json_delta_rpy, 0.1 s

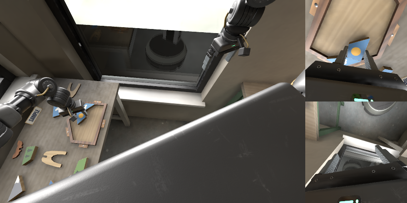R 390 -450 327, 0 0 -100, 0 100 0, 110. L 559 229 28, 0 0 -100, 6 100 0, 47. Base. Camera 109 -26 776, 43 -19 -88, -40 -92 0

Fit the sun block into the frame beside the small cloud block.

{"left": {"position": {"x": 0.0, "y": -0.2, "z": -0.4}, "grip": 0.57}}
